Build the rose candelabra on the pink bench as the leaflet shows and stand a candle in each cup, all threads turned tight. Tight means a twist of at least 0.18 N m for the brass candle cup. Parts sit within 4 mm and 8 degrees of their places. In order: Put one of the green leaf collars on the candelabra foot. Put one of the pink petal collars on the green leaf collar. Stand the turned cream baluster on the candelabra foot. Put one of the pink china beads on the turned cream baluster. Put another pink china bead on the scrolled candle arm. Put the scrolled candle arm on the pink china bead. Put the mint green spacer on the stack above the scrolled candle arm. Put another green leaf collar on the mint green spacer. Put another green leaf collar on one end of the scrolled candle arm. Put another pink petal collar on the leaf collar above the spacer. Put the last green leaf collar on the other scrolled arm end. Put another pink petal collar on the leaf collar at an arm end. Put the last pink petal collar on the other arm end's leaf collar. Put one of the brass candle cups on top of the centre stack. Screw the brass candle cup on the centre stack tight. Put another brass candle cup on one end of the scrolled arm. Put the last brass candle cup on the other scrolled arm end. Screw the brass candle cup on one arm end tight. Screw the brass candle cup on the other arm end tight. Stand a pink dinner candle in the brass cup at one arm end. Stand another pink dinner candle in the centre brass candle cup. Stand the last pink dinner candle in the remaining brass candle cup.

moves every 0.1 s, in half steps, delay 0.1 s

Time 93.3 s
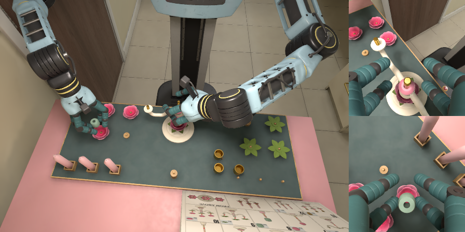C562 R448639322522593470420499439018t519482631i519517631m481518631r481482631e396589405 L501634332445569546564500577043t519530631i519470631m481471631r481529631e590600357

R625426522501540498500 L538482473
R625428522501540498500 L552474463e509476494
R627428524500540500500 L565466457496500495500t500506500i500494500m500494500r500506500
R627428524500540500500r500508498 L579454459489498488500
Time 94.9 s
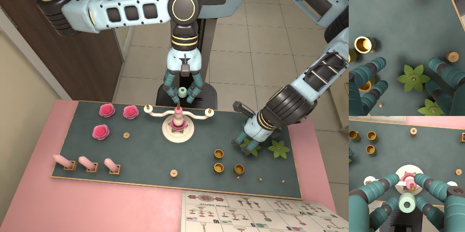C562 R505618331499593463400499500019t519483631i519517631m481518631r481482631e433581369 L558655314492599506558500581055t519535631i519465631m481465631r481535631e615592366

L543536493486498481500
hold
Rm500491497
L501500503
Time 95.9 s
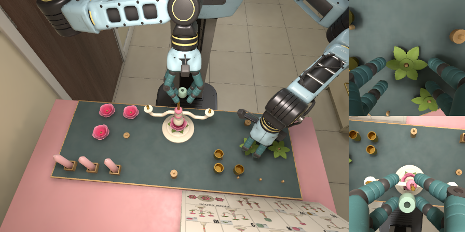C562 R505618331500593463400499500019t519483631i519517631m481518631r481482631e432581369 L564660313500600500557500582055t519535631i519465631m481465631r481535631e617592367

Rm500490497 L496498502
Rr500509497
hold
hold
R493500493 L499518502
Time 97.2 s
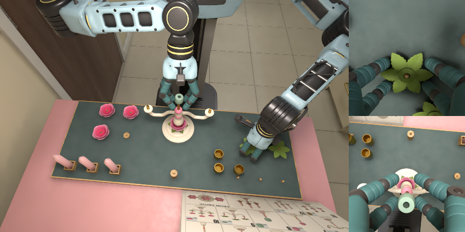C562 R503622327499593464400499500019t519483631i519517631m481517631r481481631e431583369 L564667313500600500557500582041t519529631i519471631m481471631r481528631e615596367

Rm500491497 Lt500496500i500504500m500504500r500495500
Lt500496500i500504500m500505500
Lt500497499i500505499m500505499r500495499
R498500503r500511496 Lt500497499i500506499m500506499r500494498
hold
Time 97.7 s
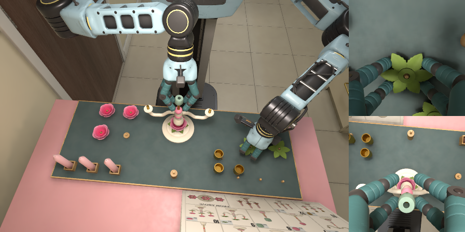C562 R503622327499593464400499500019t519483631i519517631m481517631r481482632e431583369 L564667313500600500557500582038t519527631i519473631m481473631r481526631e615596367

L499494502
Rm500491498r500511496 L499486502
L499476502
Rr500511496 L499470502
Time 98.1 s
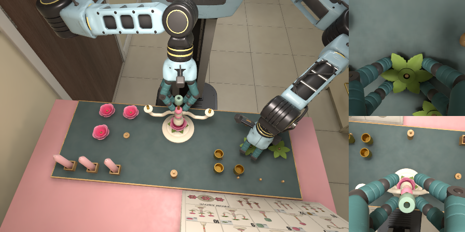C562 R503623327499593464400499500019t519483631i519517631m481518631r481482631e431583369 L564666313500600500557500582037t519527631i519473631m481473631r481526631e615595367

Rm500490497 L499466502
L499468502
L501476503
hold
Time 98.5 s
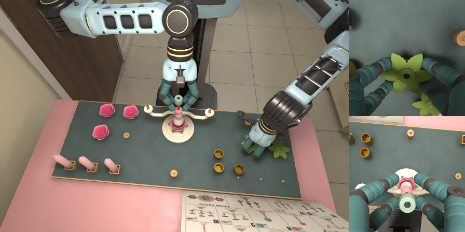C562 R503623327499593464400499500019t519483631i519517631m481518632r481483631e431583369 L564661313500600500557500582037t519527631i519473631m481473631r481526631e616593367

Rm500489496
L499498502
hold
hold
R499514502m500489496 Lt500498500i500505499m500505499r500496500
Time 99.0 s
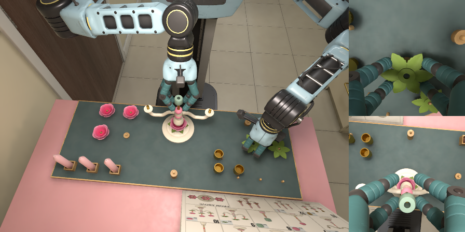C562 R503623327499593464400499500019t519483631i519517631m481518631r481483631e431583369 L564660313500600500557500582037t519527631i519473631m481473631r481526631e616593367

R499528502 Li500504499m500504499
R499540502 Lt500499500r500497500
R499540504 Li500503499m500503499
R499532504
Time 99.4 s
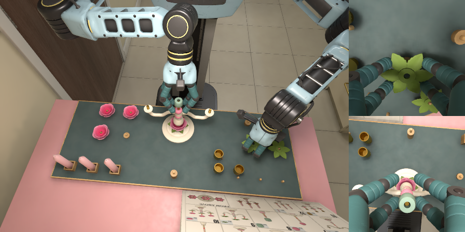C562 R503627327499593464400499500019t519483631i519517631m481518631r481483631e431586370 L564660313500600500557500582038t519527631i519473631m481473631r481527631e616593367

R499522504t500494500i500506500m500494497r500504497
R499512502t500487500i500513500m500503498r500496498
R499506502m500505498r500494498
Rm500507498r500492499 Li500502500
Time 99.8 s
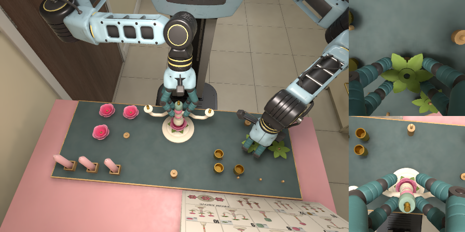C562 R503631327499593464400499500033t519475631i519524631m481519630r481480630e430587370 L564661313500600500557500582038t519527631i519473631m481473631r481527631e616593367

Rm500508500r500492501 Lm500502500
Rm500508502r500493502 Lr500497499
R498498506 L496496502
R498494521r500497501 L483482503
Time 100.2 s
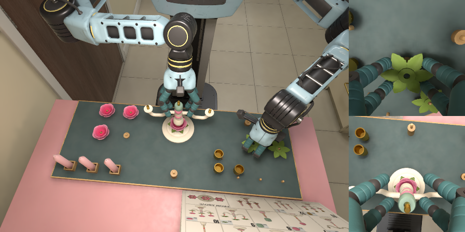C562 R503631327499593464400499500044t519470631i519530631m481527630r481472631e430587370 L564660313500600500557500582038t519527631i519473631m481472631r481527631e616593367

R499488540 L466462504e481482482
R500480560 L443436502500498500500
R494476573 L423416503
R472480573504498501500 L410404504500496500500
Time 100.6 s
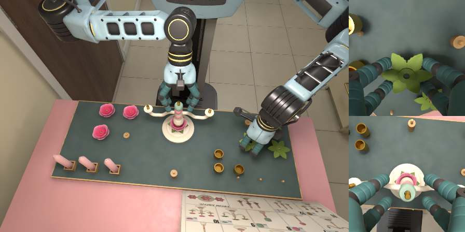C562 R503629335499593463400499499044t519470631i519530631m481530631r481470631e429586370 L556652313500600500557500582038t519527631i519473631m481472631r481527631e613590364

R445490567509496501500 L403400507
R411506548514492500500 L399404513500496500500
R386518531517490500500 L393410522
R369526517519488501500 L388422533500496500500
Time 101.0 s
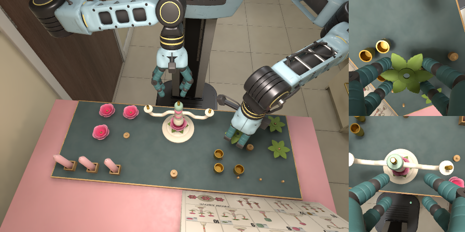C562 R491629344501595469400499496044t519470631i519530631m481530631r481470631e417587378 L540636314500600500555500583038t519527631i519473631m481472631r481527631e602585358

R366530512521488502500 L384432542500496500500e422468473
R364532511521488502500 L387444549500496500500
R366532512521488502500 L395454552
R367532511519488504500 L415466546
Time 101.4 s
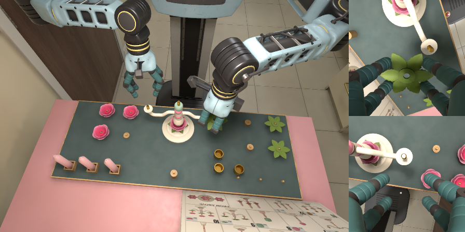C562 R471633346502598479401500489044t519470631i519530631m481530631r481470631e401587395 L523627320501600500553500585038t519527631i519473631m481472631r481527631e589580354

R367530511519488504500 L437476535499498502500
R368530509518486505500 L465486522
R370530510518486505500
R377528510517488504500
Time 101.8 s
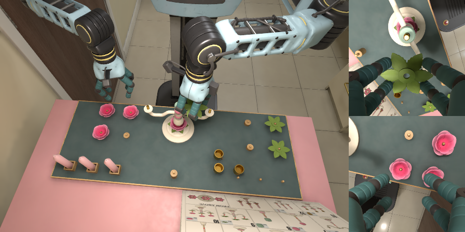C562 R446639348502600491402500480044t519470631i519530631m481530631r481470631e394586410 L512623326500600499552500585038t519527631i519473631m481472631r481527631e583578354

R384526510517490504500 L502498501502500501500
R405522508512492503500
R431516506509492504500 L502500501
R461510505
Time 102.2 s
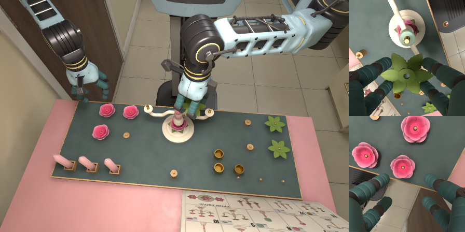C562 R430643349501600498403501476044t519470631i519530631m481530631r481470631e392585417 L512623326500600500552500585038t519527631i519473631m481472631r481527631e583579353

hold
hold
hold
hold
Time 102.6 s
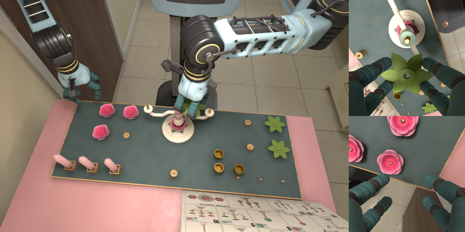C562 R426644350500600500403500474044t519470631i519530631m481530631r481470631e392585418 L512623326500600500552500585038t519527631i519473631m481472631r481527631e583579353

hold
hold
R506496502 L506498502
hold
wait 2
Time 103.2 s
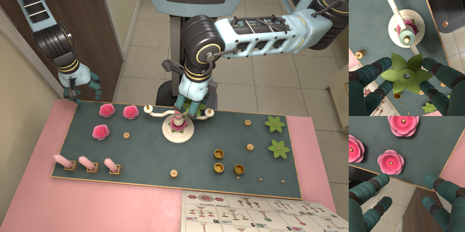C562 R427644350500600500403500474044t519470631i519530631m481530631r481470631e392585418 L513623326500600500552500585038t519527631i519473631m481472631r481527631e583579354

hold
L489500509i500505499m500505499r500496500
L476502517t500497499m500506498r500495499
L462504527i500506498
L454504532500498500500i500505499m500505499
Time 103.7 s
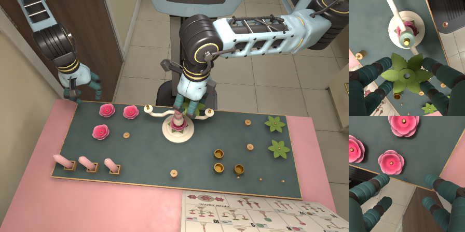C562 R427644350500600500403500474044t519470631i519530631m481530631r481470631e392585418 L510623327500600500552500585038t519527631i519473631m481473631r481527631e581579353

L458502529
L468502522
L484506513e487494501
L494512508e493496500
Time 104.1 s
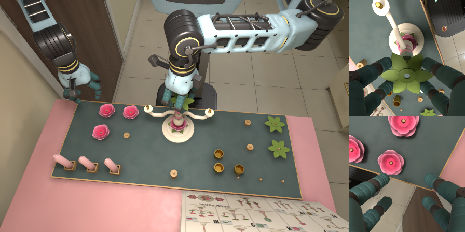C562 R427644350500600500403500474044t519470631i519530631m481530631r481470631e392585418 L503624331500600500552500586037t519527631i519473631m481473631r481526631e576579353

L501514503e502500501
R502498501 L502514501e500508500
hold
hold
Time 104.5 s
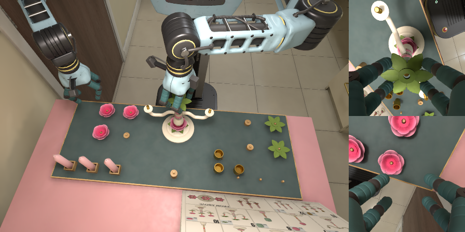C562 R427644350500600500403500474044t519470631i519530631m481530631r481470631e392586418 L503626332500600500552500586037t519527631i519473631m481473631r481526631e576579353

hold
hold
L502506504
L503512502
L503518502
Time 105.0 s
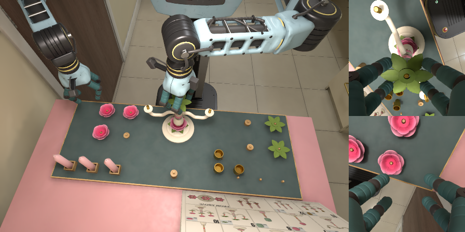C562 R427644349500600500403500474044t519470631i519530631m481530631r481470631e392586418 L503627332500600500552500586037t519527631i519473631m481473631r481526631e576580353

L502518501t500498500i500504499m500504499r500496499
Lt500499500i500501500m500501500r500499500
Lt500501500i500499500m500499500r500501500
Lt500503500i500497500m500497500r500503500
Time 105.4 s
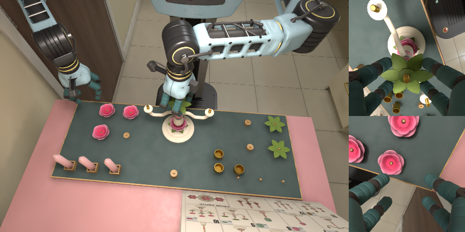C562 R427644349500600500403500474044t519470631i519530631m481530631r481470631e392586418 L503630332500600500552500586038t519527631i519473631m481473631r481527631e576581353

L503500502t500505500i500495500m500495500r500505500
Lt500509500i500491500m500491500r500510500
Lt500507500m500493500r500508500
Li500495500
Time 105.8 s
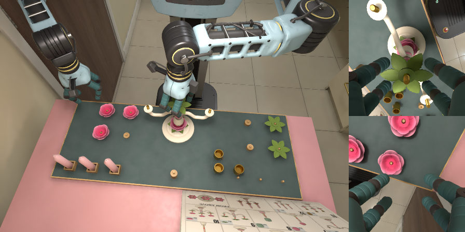C562 R427644349500600500403500474044t519470631i519530631m481530631r481470631e392586418 L503630332500600500552500586051t519534631i519467631m481467631r481533631e576581353

Lr500502500
hold
L502494504
L503476502
L506458502t500499500i500502500m500502500r500498500
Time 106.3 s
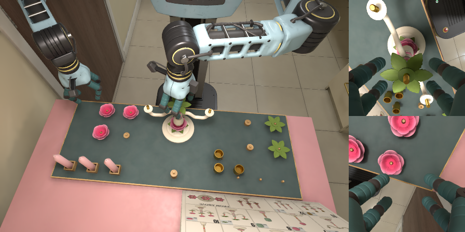C562 R427644349500600500403500474044t519470631i519530631m481530631r481470631e392586418 L503629332500600500552500586056t519536631i519464631m481464631r481536631e576581353

L524450497i500501500m500501500r500499500
L550458491500502500500
L586482481
L613508473500502500500
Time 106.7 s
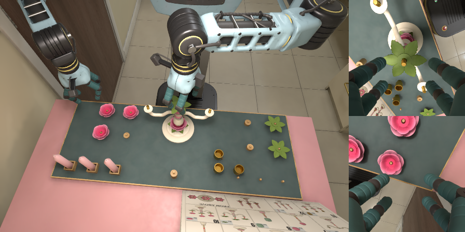C562 R427644350500600500403500474044t519470631i519530631m481530631r481470631e392586418 L509622330500600500552500585055t519536631i519465631m481465631r481536631e582578353

L628536471500502500500e606516519
L632552469
L631562471501504498500
L630566473
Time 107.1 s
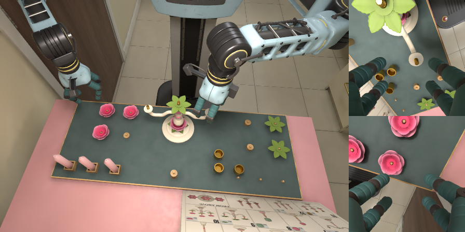C562 R427644349500600500403500474044t519470631i519530631m481530631r481470631e392586418 L530630325499600500553500585055t519536631i519465631m481465631r481536631e600582357

L630566473501504498500
L631566471
L631566471498502499500
L631566471498502499500e567518548
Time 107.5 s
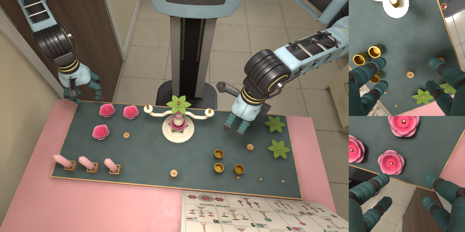C562 R427644349500600500403500474044t519470631i519530631m481530631r481470631e392586418 L552641319499600500555500584055t519536631i519465631m481465631r481536631e614587365

L630566470498504499500e556510543
L628566471
L624564471
L617560474500502500500
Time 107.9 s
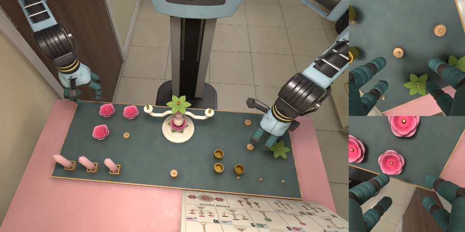C562 R427644349500600500403500474044t519470631i519530631m481530631r481470631e392586418 L573652314499600500557500582055t519536631i519465631m481465631r481536631e623589372

L597550479
L573536485498502499500
L543520493
L521508497
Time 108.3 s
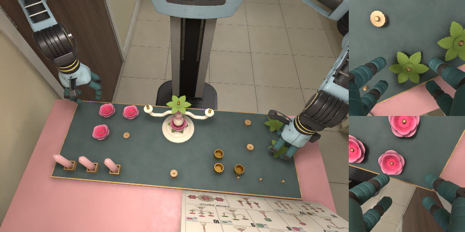C562 R427644349500600500403500474044t519470631i519530631m481530631r481470631e392586418 L587660311499600500558500582055t519536631i519465631m481465631r481536631e626591375

hold
hold
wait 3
L496498502
hold
